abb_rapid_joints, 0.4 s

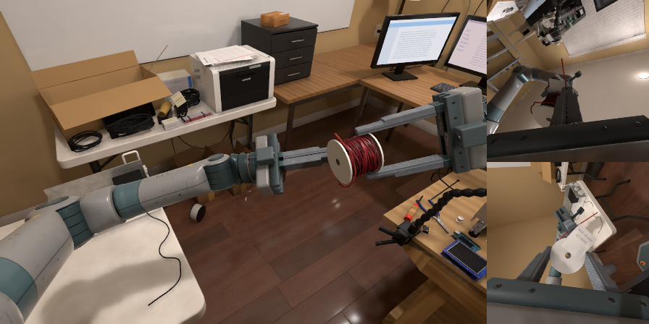R joints 70 50 -55 102 -46 67 58, 558 -104 460, -16 91 -38, -30 -41 -86, 73. L joints 52 35 -63 104 -7 24 52, 600 -59 419, 13 -95 30, 92 22 33, 0. Torso joints 751. Head 14 39. Camera 139 20 747, 75 19 -63, 25 -97 0
T_ROB_R: MoveAbsJ [70.4,49.5,-55.4,102.3,-45.8,67.3,57.8], vmax, fine, tool0;
T_ROB_R: g_MoveTo 73.3;
T_ROB_L: MoveAbsJ [51.7,34.9,-63.5,104.0,-6.7,23.9,52.4], vmax, fine, tool0;
T_ROB_L: g_MoveTo 0.4;
Set_torso [750.6];
Set_head [14.3,39.1];

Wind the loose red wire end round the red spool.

T_ROB_R: MoveAbsJ [65.7,46.1,-50.7,103.6,-41.9,73.0,39.8], vmax, fine, tool0;
T_ROB_R: g_MoveTo 63.6;
T_ROB_L: MoveAbsJ [52.3,37.1,-68.2,101.7,9.4,43.3,74.7], vmax, fine, tool0;
T_ROB_L: g_MoveTo 0.0;
